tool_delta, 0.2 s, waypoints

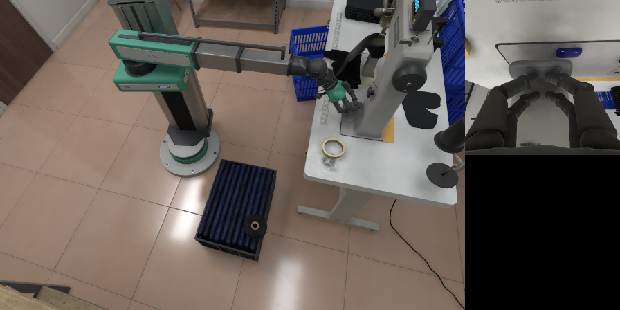R 392 907 712, 65 74 -21, 29 1 96, 9, tips 18 -13 145, 18 12 145, -18 11 145, -18 -11 145. Camera 1745, -10 86 49, 99 12 0

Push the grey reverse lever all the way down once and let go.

R505500507500505500491t500507498i500490497m500490496r500510496
